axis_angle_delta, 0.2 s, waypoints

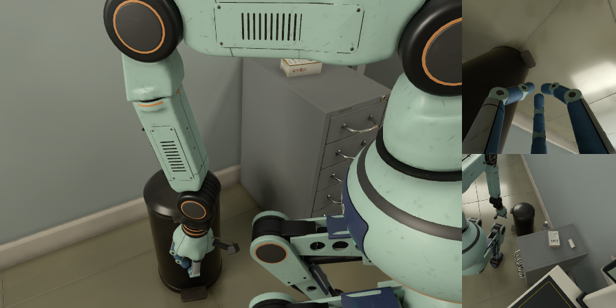R 351 -75 259, 14 -7 -99, 66 75 4, 12, tips 0 -17 147, 11 6 147, -11 6 147. Camera 226 451 1005, 4 -79 -61, -100 -5 0

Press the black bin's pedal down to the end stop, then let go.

position: 0.8 -0.9 -5.1; rotation: -0.30 -0.50 -0.81 3.1; gripper: 0.0; thumb: 0.0 0.8 -0.5; index: -1.5 -0.9 -0.9; middle: 1.5 -0.9 -0.9
